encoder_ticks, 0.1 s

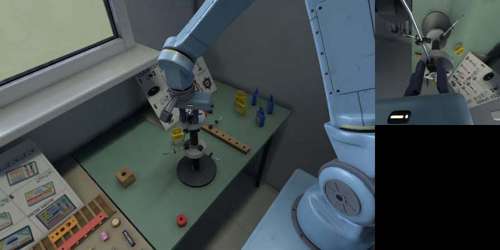R joints 23 27 35 118 -37 49 75, 489 26 305, 1 -2 -100, 88 48 -1, 26. Torso joints 574. Base. Camera 126 354 738, 54 -49 -69, -73 -68 -8
2309,2352,2441,3386,1624,2608,2905,26,574,0,0,2048

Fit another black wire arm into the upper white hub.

2317,2330,2450,3375,1636,2639,2880,26,574,0,0,2048
